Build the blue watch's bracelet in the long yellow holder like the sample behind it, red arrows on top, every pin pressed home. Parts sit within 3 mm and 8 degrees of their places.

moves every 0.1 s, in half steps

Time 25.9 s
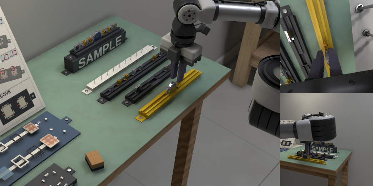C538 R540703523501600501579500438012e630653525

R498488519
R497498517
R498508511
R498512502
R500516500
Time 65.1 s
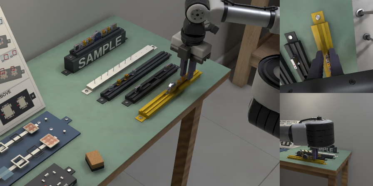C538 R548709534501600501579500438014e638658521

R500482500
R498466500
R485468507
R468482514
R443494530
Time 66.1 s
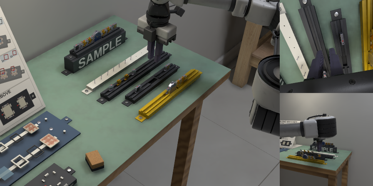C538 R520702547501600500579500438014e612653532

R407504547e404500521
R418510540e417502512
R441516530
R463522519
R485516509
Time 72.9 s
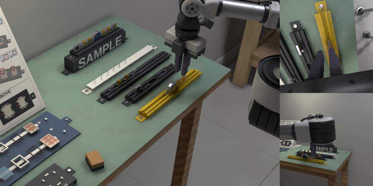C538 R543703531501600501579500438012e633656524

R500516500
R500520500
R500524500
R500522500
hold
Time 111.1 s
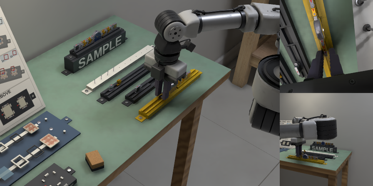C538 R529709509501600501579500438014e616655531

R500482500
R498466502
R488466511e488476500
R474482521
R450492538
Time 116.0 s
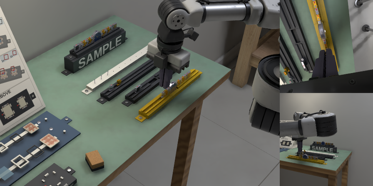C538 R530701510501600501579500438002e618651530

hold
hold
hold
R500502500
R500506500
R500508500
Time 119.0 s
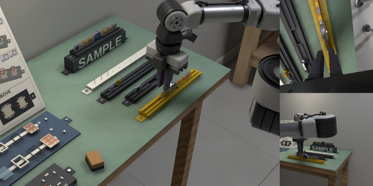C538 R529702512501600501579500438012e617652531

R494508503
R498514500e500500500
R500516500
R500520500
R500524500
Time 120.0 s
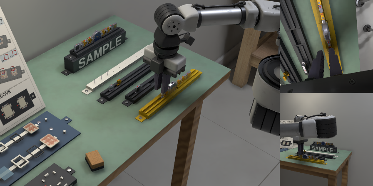C538 R528706512501600501579500438012e616653531

R498480502498500500506
R487474505
R471476506
R445490513e443484513
R424498519e426486517
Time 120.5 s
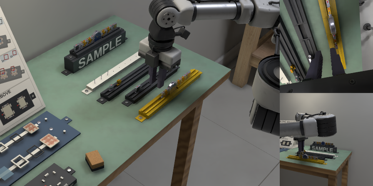C538 R523701513501600500579500438018e611651533

R410500522e416490516
R407500522
R410500522
R422502519
R444508515
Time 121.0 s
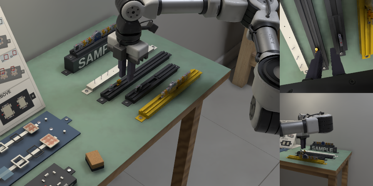C538 R501701519501600500579500438018e589651536

R465516509e469500500
R485514505e490500500
hold
hold
hold
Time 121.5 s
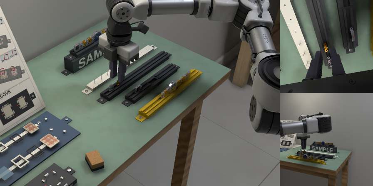C538 R496704520500600501579500438018e585651536

hold
R500514500
R500524498
R500528500
R500520500
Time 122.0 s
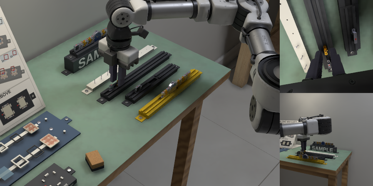C538 R496708520500600501578500438018e585653536

hold
R500504500
hold
R500500500500500500482
hold
hold
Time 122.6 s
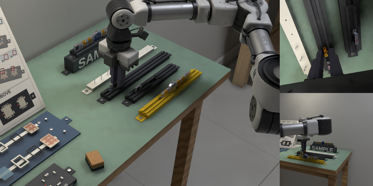C538 R496709520500600501578500438006e585654536

hold
hold
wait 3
R500484500
R502470500
R513464493
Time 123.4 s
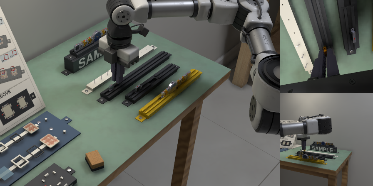C538 R496705520500600501579500438005e585653536

R528472486e524480497
R550480474e546482497
R568488464
R583494455
R585498455e576500491
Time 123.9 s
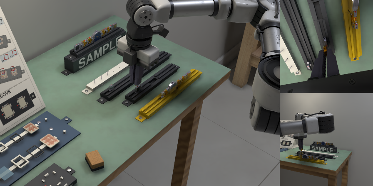C538 R512701512500600501579501438005e597650535

R581502456e569500489
R570504462e561500488
R552514472
R531520484
R515518491
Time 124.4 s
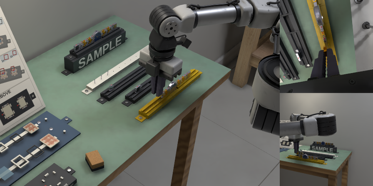C538 R525704505500600501578500438005e611651533

hold
hold
hold
R500514500
R500526500
R500526500
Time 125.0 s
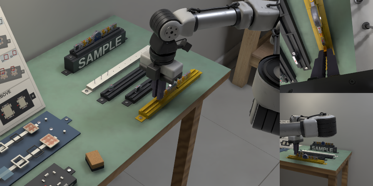C538 R526707504501600501579500438005e611653533

R500516502
R505506505
R508502509
R508502511
R506500509
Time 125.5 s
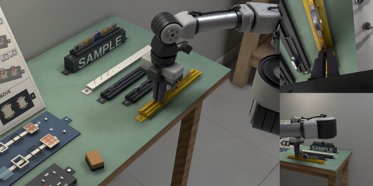C538 R527709506500600501579500438005e613655532

hold
hold
hold
R500500500500500500510
R500500500500500500509
hold
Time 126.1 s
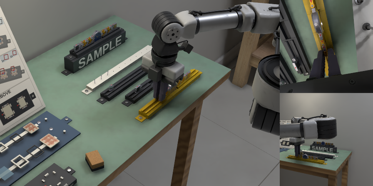C538 R527709506501600501579500438015e614655532

hold
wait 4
R500482500
R498466502e497474496
R487466509e488478500
R471480520e474486505
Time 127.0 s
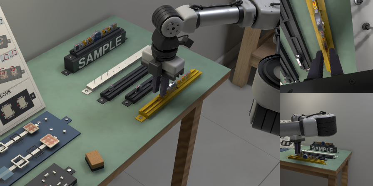C538 R526704507501600501578500438014e613651532

R448492535
R430498548
R415500557
R410502562e423496511
R408502563
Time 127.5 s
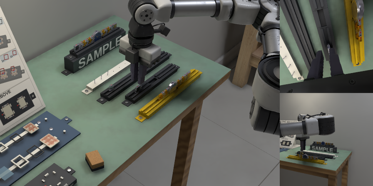C538 R509703519501600500579499438014e597651535

R410500562
R417504557
R426508551502500502500e435504499
R446516537e451502497
R466522523
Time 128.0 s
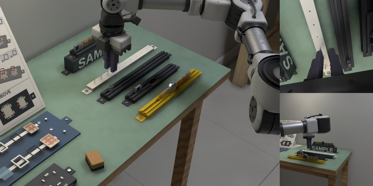C538 R490704532501600501579500438014e580652535

R484518511
hold
hold
hold
R500508500
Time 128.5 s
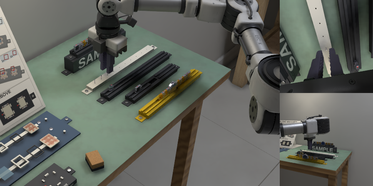C538 R487706533500600501579501438014e578653535

R500518498
R500520498
R500514500
R500508500
hold
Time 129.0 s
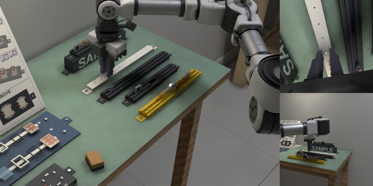C538 R487710533500600501578501438014e578655536

hold
R500498500500500500486
hold
hold
hold
hold
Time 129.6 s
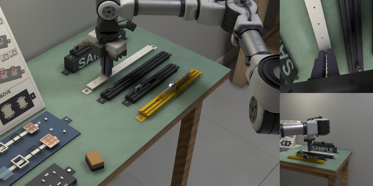C538 R487710533500600501578501438003e578655536

hold
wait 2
R500480500
R502462500
R513458493
R531468482e531480500
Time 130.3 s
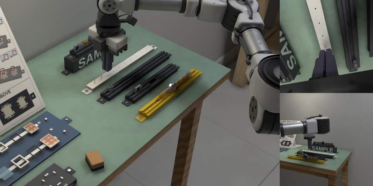C538 R488704533500600501579501438002e579653535

R555472467e551480500
R575476455e567482499
R587486446e583490498
R593494443e582494494
R596500440e588500491
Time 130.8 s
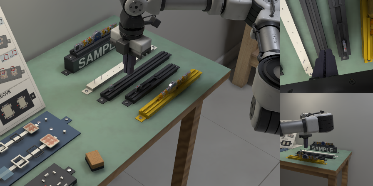C538 R506700522500600502579501438002e596649535

R595502443e585504487
R587502446e577504485
R576502452e564502483
R554502465
R535504479
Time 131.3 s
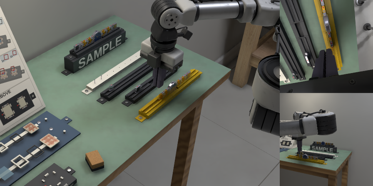C538 R526700509500600502578501438002e614650531

R517506491
R506508497
hold
hold
R500500500
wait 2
R500504500
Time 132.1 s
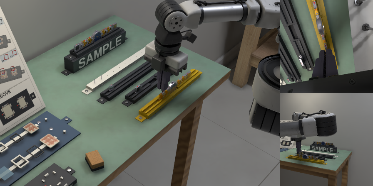C538 R529701508501600501579500438002e616651531

R500508500
R500510500
R500508500
hold
hold
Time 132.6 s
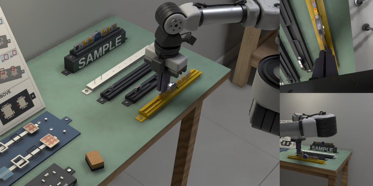C538 R529703508500600501579500438002e616652531

hold
R500504500
R500510500
R500514500
R500512500
R500510500
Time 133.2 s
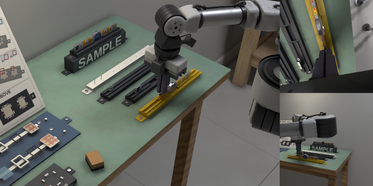C538 R529705508501600501579500438002e616653531

hold
hold
hold
R500502500500500500510
hold
hold
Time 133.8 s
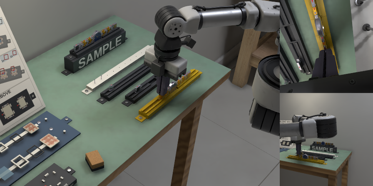C538 R529706508501600501579500438008e616653531

hold
R498492502
R496482503
R493480505
R491488508
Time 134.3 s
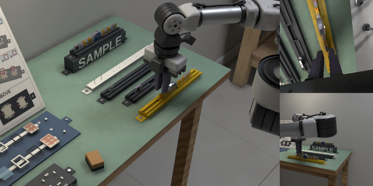C538 R528703509500600501579500438012e615652531

R491500508
R495508505
R498514500e500498500
R500516498
R500520500
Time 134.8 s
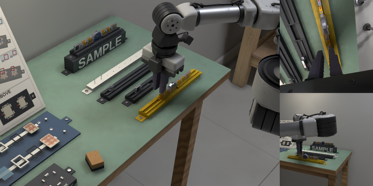C538 R527704510500600501578500438012e614652532

R500524500
R500522500
hold
hold
hold
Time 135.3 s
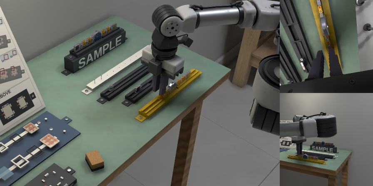C538 R527706510500600501578500438012e614653532

R500496500
R498480500500500500506
R484474503500500500500
R468478502
R440490504e440486514
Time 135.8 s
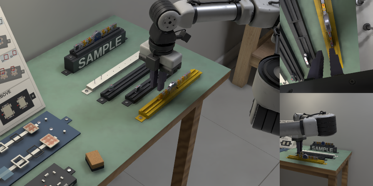C538 R524702510501600501578500438018e611651533

R416496506e418488516
R400500509e403492515
R394500511e398494510
R400500509e405496504
R414500507e418500500
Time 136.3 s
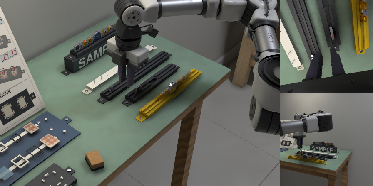C538 R500701512501600501579500438018e587649535

R438510506e443506499
R462518503e463512499
R482516501e488506500
hold
hold
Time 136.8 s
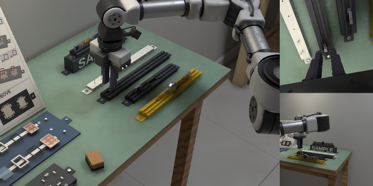C538 R491704513501600501578500438018e578650535

hold
R500510500
R500522500
R500526500
R500518500
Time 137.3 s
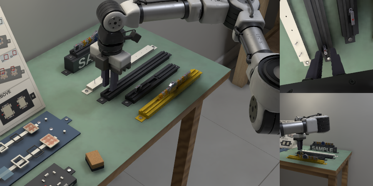C538 R491707513501600501578500438018e579652535

R500510500
hold
hold
R500500500500500500482
hold
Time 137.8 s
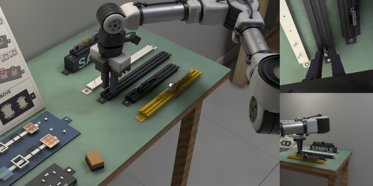C538 R491708513501600501578500438018e579653535

hold
hold
hold
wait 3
R500484500
R504470499
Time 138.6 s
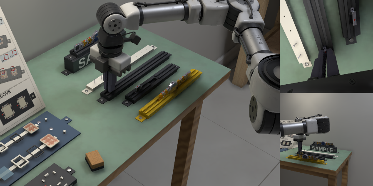C538 R491708513501600501578500438005e579652535

R515464495
R531470490
R556480483e551484500
R577488475e571488500
R592496468e581496498
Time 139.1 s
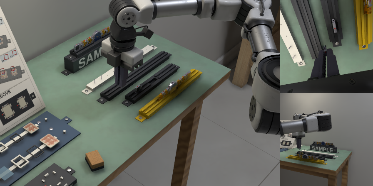C538 R501701510500600501578501438005e588649535

R595500467e587502495
R590502468e582502492
R578504473e571504490
R555510481e549508492
R537520489e534512495
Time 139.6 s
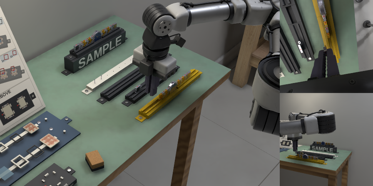C538 R522702503500600501578501438005e606650533

R517516495
R506508497
hold
hold
hold
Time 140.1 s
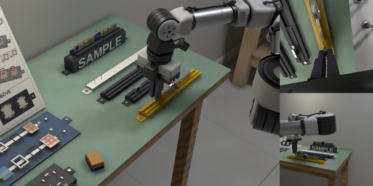C538 R524704502501600501578500438005e608651533

R500514500
R500528500
R500528500
R500516502
R503506506
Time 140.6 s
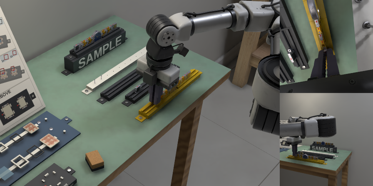C538 R524709502501600501579500438005e608653533

R508500509
R508500511
R508500509
hold
hold
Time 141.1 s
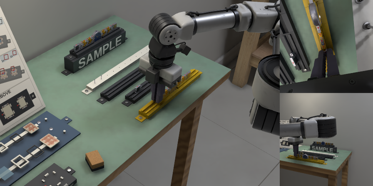C538 R525709504501600501579500438005e611654533

hold
R500500500500500500510
R500500500500500500509
hold
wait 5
R500482500
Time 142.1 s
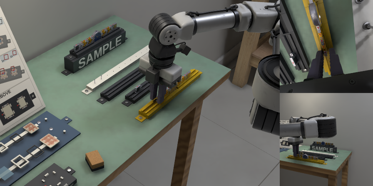C538 R525709504501600501579500438014e611654533

R498466500
R487468509e485478499
R471482518e472484503
R445492531e453490509
R423498544e435498513
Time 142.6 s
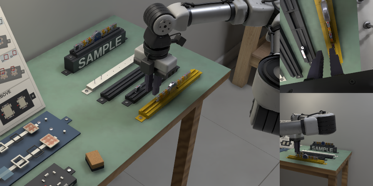C538 R520703507501600501578500438014e606650534

R410500552e421500511
R407500555e420504509
R403500556e418504506
R403502556e417504502
R410506550e420500497
